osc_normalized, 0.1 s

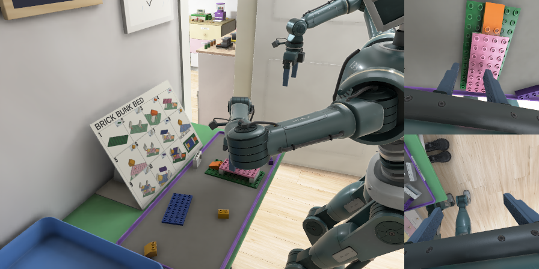R 380 -276 229, 0 0 -100, 0 -100 0, 110. L 402 188 71, 1 0 -100, -5 -100 0, 45. Base. Camera 54 998 675, 45 -75 -49, -86 -51 -1

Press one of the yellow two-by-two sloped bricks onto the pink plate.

[0.000, 0.000, 0.000, 0.000, 0.000, 0.000, -1.00, -0.015, 0.063, 0.008, 0.000, -0.003, -0.115, 0.26, 0.000, 0.000, 0.000]
